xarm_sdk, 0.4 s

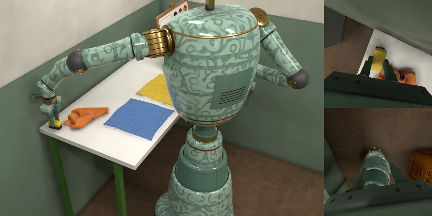R 106 -291 32, 0 0 -100, -77 -64 0, 64. L 365 638 38, 1 0 -100, 71 -70 0, 31. Base. Camera -1103 778 1075, 74 -36 -57, -45 -90 0
right.set_servo_cartesian([105.9, -290.9, 32.2, 179.9, 0.0, -49.9])
right.set_gripper_position(494)
left.set_servo_cartesian([365.2, 638.2, 38.0, 179.8, -0.4, 45.6])
left.set_gripper_position(238)
base.move(0.0, 0.0, 0.0)

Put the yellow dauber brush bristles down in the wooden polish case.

left.set_servo_cartesian([364.0, 636.2, 62.7, 179.8, -0.4, 45.5])
left.set_gripper_position(2)
base.move(0.1, -0.1, 0.0)
